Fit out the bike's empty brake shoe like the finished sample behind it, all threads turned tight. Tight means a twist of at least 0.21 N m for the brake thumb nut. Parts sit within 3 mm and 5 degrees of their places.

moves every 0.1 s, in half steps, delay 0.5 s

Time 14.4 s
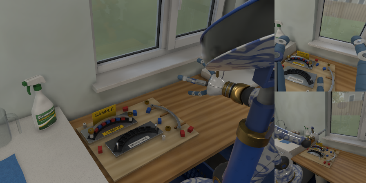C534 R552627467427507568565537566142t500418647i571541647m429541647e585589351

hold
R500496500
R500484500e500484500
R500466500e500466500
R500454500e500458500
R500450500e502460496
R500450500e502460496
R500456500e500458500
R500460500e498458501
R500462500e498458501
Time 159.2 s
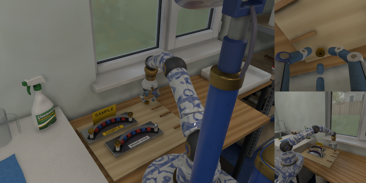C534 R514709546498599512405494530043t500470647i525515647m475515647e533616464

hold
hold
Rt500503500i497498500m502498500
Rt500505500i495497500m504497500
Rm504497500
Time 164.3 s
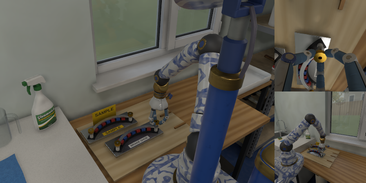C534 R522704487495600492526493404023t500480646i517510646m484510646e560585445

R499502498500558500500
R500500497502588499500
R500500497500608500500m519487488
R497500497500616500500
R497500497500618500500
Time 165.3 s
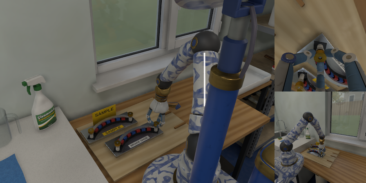C534 R522706487491600500436494423023t500480646i517509646m484510646e553581442

R494500500500618500500
R493500501500618500500i479489488m519489489
R493500501500618500500
R493500501500618500500
R494500502499618498500i481488489m521490489e433518490
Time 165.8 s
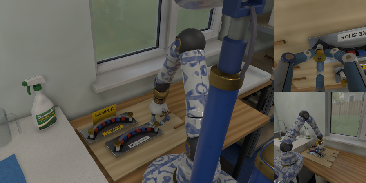C534 R522706487497600508403495523023t500479646i517509646m483509646e538577437

R495500504499618498500
R494500505500618500500
R495500504502618499500
R495500504502618499500
R497500505500618500500i482487489m522489487
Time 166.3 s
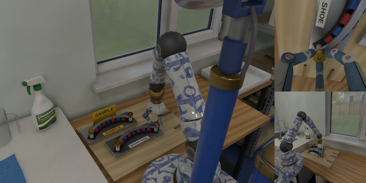C534 R522706487506600507478494597023t500479646i515510646m482508646e522579433

R498500504500618500500
R498500504500618500500
R498500504499618498500
R500500503499618498500e471528504
R500500503500618500500
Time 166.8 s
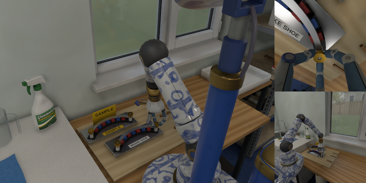C534 R522706488510599498577494563023t500480646i515510646m482509647e508585432

R500500500500618500500i482485488m522488487
R500500500499618498500
R500500500499618498500
R502500499500616500500e478518493
R500500497500600500500i479486487
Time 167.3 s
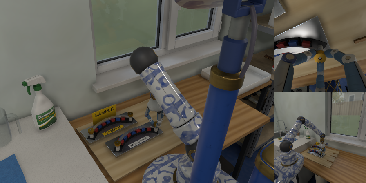C534 R522706487503600491591493459023t500481646i516511647m482510646e501592433

R499500498499576498500
R499500498500542500500
R500500500500514500500
Ri478487487m519486488
hold
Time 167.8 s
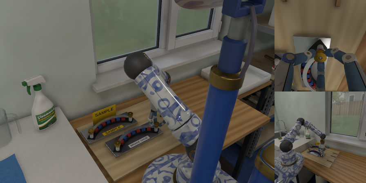C534 R522706487494600494506494400023t500481646i517510647m484511646e495596432

Rt500512494i483490491m514490492
Rt500504499i494496498m505497498
Rt500499500i501500500m500501500
Rt500499500i501500500m499501500
Rt500499500i501500500m499501500
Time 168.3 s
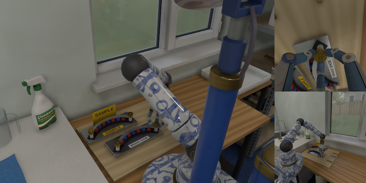C534 R522706487493600496479494402023t500481646i517510647m484511646e493598431

Rt500498500i502501500m498501500
Rt500494499i506503499m495503499
Rt500494500i506504499m495502500
Ri504503499m495501500
Ri501501500
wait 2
R500500500501472502500
R500498500505440503500
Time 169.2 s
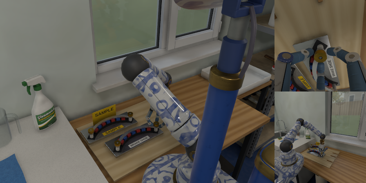C534 R522706487493600496480494402037t500473646i524513647m479514646e493598431

R500498500507414505500
R500498500508398506500
R501498502510390505500
R501498502510388505500e528478505
R500498500510386505500
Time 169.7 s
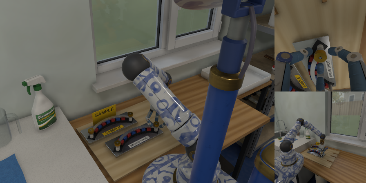C534 R522706487493600495494495400041t500472646i525514647m476514646e494597431

R500500500511386506500
R502500499511388506500
R500498500510388505500
R500498500510386505500
R500500500508386506500
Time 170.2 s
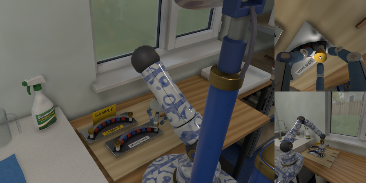C534 R522706487493600495580503439041t500472646i525514647m476514646e502591433

R502500499508388506500e531488508
R500500500510388505500
R499500498510388505500
R500498500510388505500
R500498500508388506500
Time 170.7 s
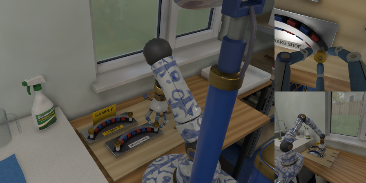C534 R522706487493600496591508541041t500472646i525514647m476514646e512585434

R500500500508386506500
R500500500510386505500
R500498500510388505500
R502500499510388505500
R500500500508388506500
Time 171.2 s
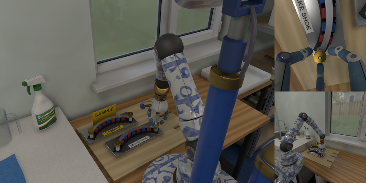C534 R522706487493600496509504600041t500472646i525514647m476514646e521582436

R500500500508388506500
R500498500510388505500
R500498500510388505500e528500505
R500500500510388505500
R500502500510388505500
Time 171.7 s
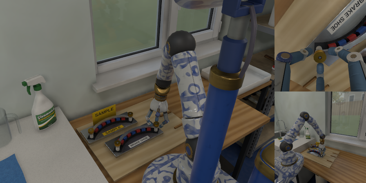C534 R522706487493600496417496556041t500472646i525514647m476514646e531580438

R502500499510388505500
R502500499510388505500
R500500500508388506500
R500500500508386506500
R500500500510390505500
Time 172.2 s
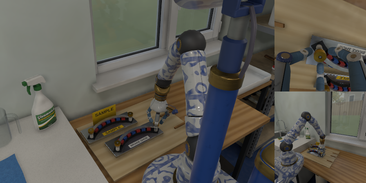C534 R522706487492600496411491455041t500472646i525514647m476514646e540580440

R500500500508408503500e555516511
R500500500505428503500e563522514
R501498502504460502500
R500500500501488502500
hold
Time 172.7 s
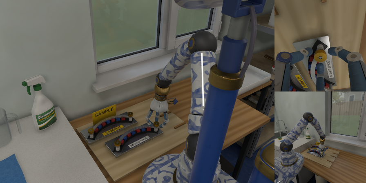C534 R522706487492600495497495400041t500472646i525514647m476514646e551582443

hold
R500500497505500490500e490496498
R499500496510500484500t500502500i497499500m502499500
R497500497506500489500t500505500i495498500m504498500
Ri495497500
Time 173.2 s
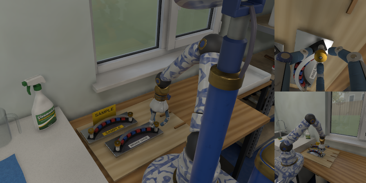C534 R522707487493600496540499408041t500472646i525514647m476514646e560585445

Rt500505500i496497500m504498500
Rt500505500i496497500m504498500
Rt500505500i495497500m504498500
Rt500499500i495497500m504498500
Rt500502499i498499499m501499500
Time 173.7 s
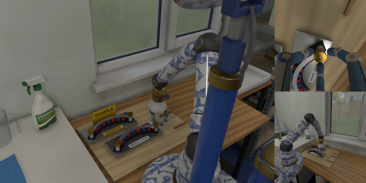C534 R522707487500600500540500408034t500475646i522513647m478513646e557583444

Rt500509497i490495495m508495496
Rt500516493i483490490m516491491
R499500498500506500500t500519491i478487486m521488487
R499498498500530500500m520488488
R499498498500558500500
R500498500500588500500
R500498500499608498500
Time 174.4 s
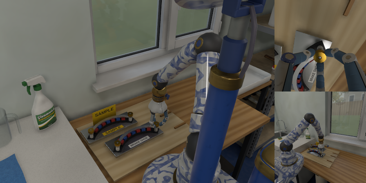C534 R522707487500600500540500408025t500479647i517510647m482510647e557583444

R500498500499618498500
R500498500500620500500
R500498500500618500500
R500498500499618498500
R500498500499618498500
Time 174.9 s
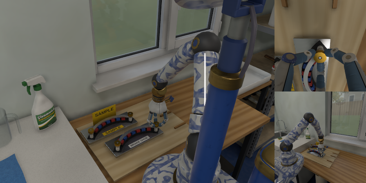C534 R522707487500600500500500400023t500480646i517509646m484510646e553582443

R502498499500618500500
R502498499500618500500
R502498499499618498500
R500498500499618498500i478488487m518486489
R500498500500618500500
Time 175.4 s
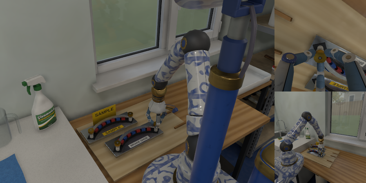C534 R522707487500600500410500456023t500480646i517509646m484510646e543580441

R502498499500618500500
R502498499500618500500
R500498500500618500500
R502498499499618498500
R502498499499620498500
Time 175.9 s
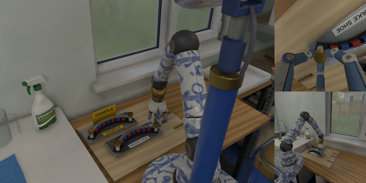C534 R522707487501600500420501561023t500480646i517509646m483510646e533579438

R499498498500620500500
R500498497500618500500
R502498499499618498500
R500498500499618498500
R499498498499618498500
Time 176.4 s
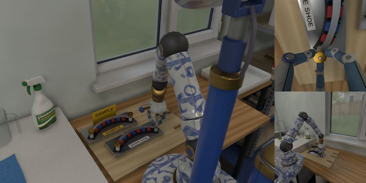C534 R522707487500600500519500598023t500480646i517510646m483510646e524580436

R500498497500618500500
R499498498500618500500
R499498498499618498500
R499498498499618498500
R499498498499618498500
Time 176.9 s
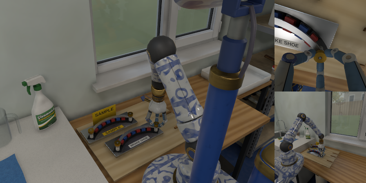C534 R522706487500600499597500526023t500480646i517510646m483510646e514583433

R500498500499614498500
R500498500499598498500
R499498498499576498500
R499498498500544500500
hold
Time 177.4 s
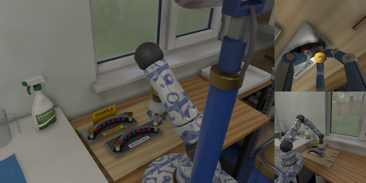C534 R522706487500600500566500425023t500480646i517510646m483510646e503588431

hold
Rt500513494i484490491m515490492
Rt500504498i494496497m505497497
Rt500499500i501500500m499500500
Rt500499500i501501500m499501500
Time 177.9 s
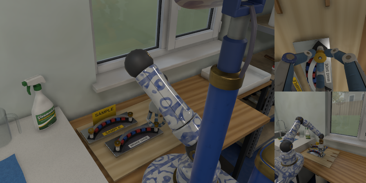C534 R522706487500600500493500400023t500480646i517510646m483510646e496593429

Rt500499500i501501500m499501500
Rt500498500i501501500m498501500
Rt500495500i505503500m495502500
Rt500494499i505503499m495503500
Rt500496500
Rm498501500
Ri501501500
hold
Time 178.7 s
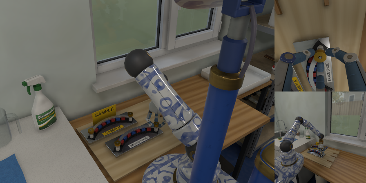C534 R522706487500600500492500400030t500477647i520511647m481512646e496592429

hold
R501500502500472500500
R503500500500440500500e513490502
R503498500500414500500
R502498499501396502500
R500498500501388502500
R500498500503386500500
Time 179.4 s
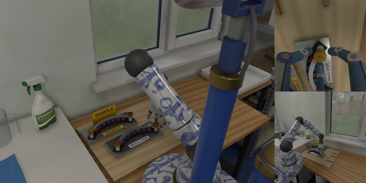C534 R522706487500600500493500400040t500472647i524514646m476514646e496592429

R500500500503386500500
R500500500501386502500
R500498500500386500500
R500498500500386500500
R499500498501386502500
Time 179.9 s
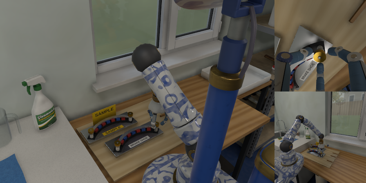C534 R522706487500600500567500426040t500472647i524514646m476514646e503588430

R502500499501388502500
R502500499500388500500
R500498500500386500500
R500498500501386502500
R500500500501386502500
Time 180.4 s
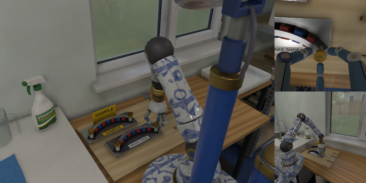C534 R522706487500600500597500524040t500472647i524514646m476514646e514583433

R500500500500386500500
R500500500500386500500
R500500500500388500500
R500500500500388500500
R500498500501386502500
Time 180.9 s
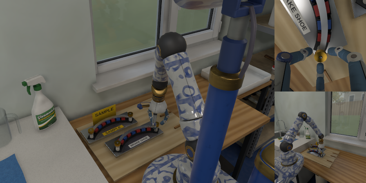C534 R522706487500600500526500597040t500472647i524514646m476514646e524580435

R500498500501386502500
R502500499500386500500
R500502500500386500500
R500500500500388500500
R500498500501388502500
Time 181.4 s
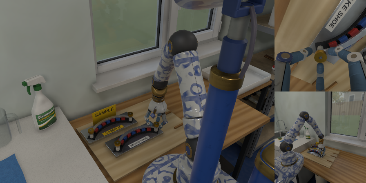C534 R522706487500600500428500569040t500472647i524514646m476514646e533579438

R500500500501386502500
R500500500502386499500
R500500500502388499500
R502500499500388500500
R502500499501386502500e532508506
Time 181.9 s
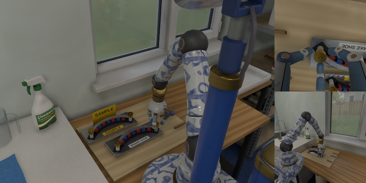C534 R522707487500600499405500470040t500472647i524514646m476514646e543580440

R500500500501390502500
R500500500500406500500
R500500500500426500500
R500500500500458500500e521510506
hold
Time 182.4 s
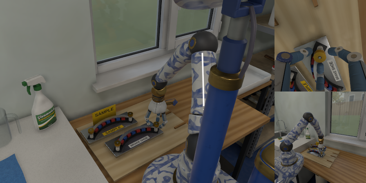C534 R522707487501600500481500402040t500472647i524514646m476514646e552582443

R500500500
hold
hold
R499502498
R497504500t500503500i498499501m502499501e510506505
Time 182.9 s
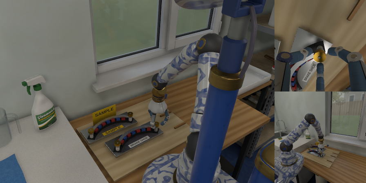C534 R522707487501600500554500416040t500472647i524514646m476514646e559585445

Rt500506500i497498501m504498501
Ri496498500m504498500
Rt500505500i495497500m505497500
Rt500505500i495497500m505497500
Rt500501500i495497500m505497500
Ri499500499m506497499
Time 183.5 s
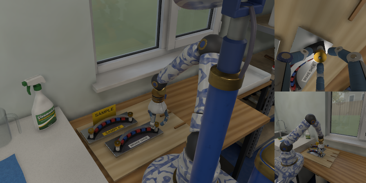C534 R522707486500600500554500416038t500473647i524514647m477513647e560585445

Rt500508497i491495496m509495496
Rt500515493i484491491m515491491
Ri484490492m516491491
R500498500500504500500
R500498500500530500500
R500498500500560500500
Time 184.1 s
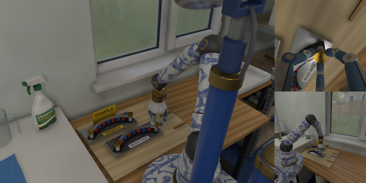C534 R522707486500600500554500416026t500478647i519511647m483510648e561586445

R500498500500588500500t500513495
R502498499500608500500t500514494i483491491m515489491
R502498499500616500500t500515493i480490489m517488489
R502498499500618500500t500517492i479489488m519487488
R502498499500618500500t500518491i478489488m520487487
R502498499499618498500
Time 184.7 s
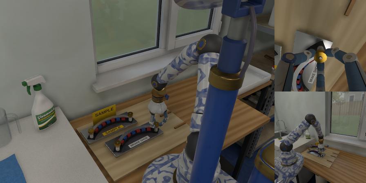C534 R522707487500600500534500406024t500480646i518510647m484510647e558585445

R502498499499620498500m521487487
R500498497500620500500
R500498497500618500500
R500498497498618501500
R500498497497618500500
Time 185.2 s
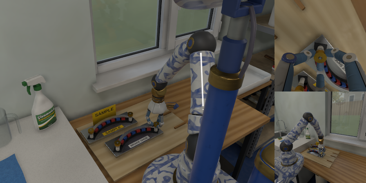C534 R522707487500600501435500424023t500480647i517510646m484509647e549581442

R500498497499618498500
R499498498499618498500t500517492i479487487m521486486
R499498498500618500500
R499498498500618500500
R499498498500618500500
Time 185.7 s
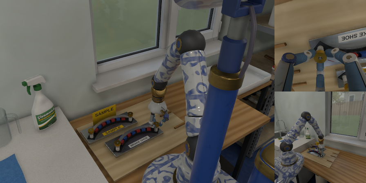C534 R522707487500600500403500526023t500480646i517510646m484509647e539580440

R499498498499618498500
R499498498499618498500
R499498498500618500500
R499498498500618500500
R497498500500618500500
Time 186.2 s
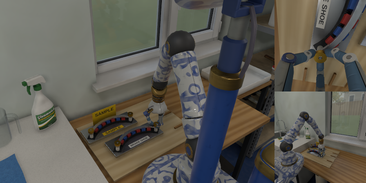C534 R522707487500600500480500598023t500480646i517510646m484509647e529580437

R497498500499618498500
R497498500499618498500
R498498501500618500500
R500498500500618500500
R500498500499618498500
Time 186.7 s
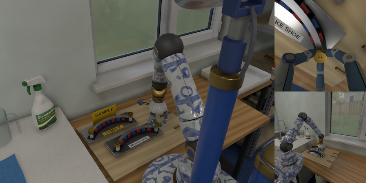C534 R522707487500600500579500561023t500480646i518510646m484509646e520581435

R500498500499618498500
R500496500499616498500
R500498500499600498500
R500498500499576498500i477491488m518483487
R500496500500544500500i476493488e481512493
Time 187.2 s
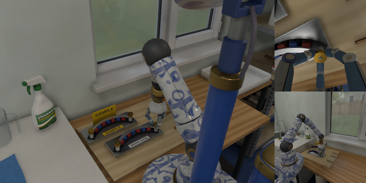C534 R522707487500600500590500456023t500480646i518510646m484510647e509585432

Ri475494487m516481487
hold
Ri474495487m515480487
R502498499500504500500
R502498499500524500500i474496487m515479487
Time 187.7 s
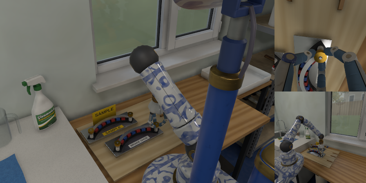C534 R522707487500600500516500401023t500480646i520506646m486512646e500590430

R500498500499546498500
R500498500499556498500
R502498499500554500500t501517492i473497487m515478487
R502498499500534500500
hold
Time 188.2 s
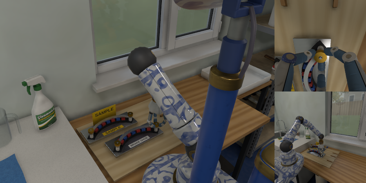C534 R522707487500600500509500400023t500480646i519507646m486512646e499591430

Rt501518492i472499487m514477487
hold
Rt501514494i479495490m514484490
Rt500505498i493499497m504494497
Rt500499500i501500500m499500500
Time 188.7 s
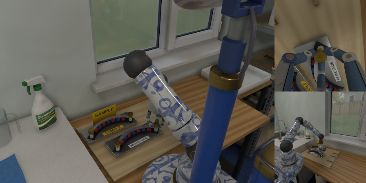C534 R522707487500600500470500405024t500480646i520506646m486512646e495594429

Ri501501500m499500500
Rt500499500i501502500m499500500
Rt500498500i502502500m498500500
Rt500495500i504504500m494502500
Rt500494499i504505500m492502499
Rt500497499i502504500m494501500
Ri500503500m497499500
hold
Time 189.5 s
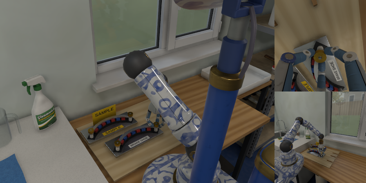C534 R522707487500600500469500405028t500477647i521507647m484514647e495594429

hold
R500496500i500501500
R500490500
R500478500
R500464500500498500500t500497500i502502500m497501500
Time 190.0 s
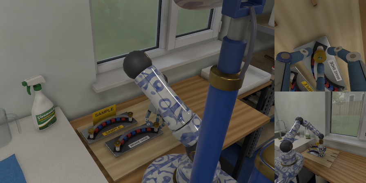C534 R522707487500600500469500405040t500472646i524513647m476514647e495594429

R502444496506484500500
R504428489511466501500i503501500
R506428479517444501500t500494500i506503500m494503500
R507436475524426500500t500497500i503501500m497502500
R508442472527420495500t500493500i506504500m494504500
R508444472527420492500t500497500i502501500m498502500
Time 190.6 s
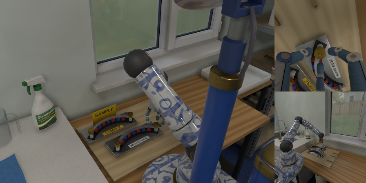C534 R522702487500600500469500405041t500472646i524514647m476514647e496591426

R506448476526426490500t500493500i506504500m494504500
R506454479524438487500t500498500i503501500m498501500
R504468483518454490500t500493500i507504500m494504500
R502480490512468492500t500492500i507504500m492504500
R502490496i506504500m493504500
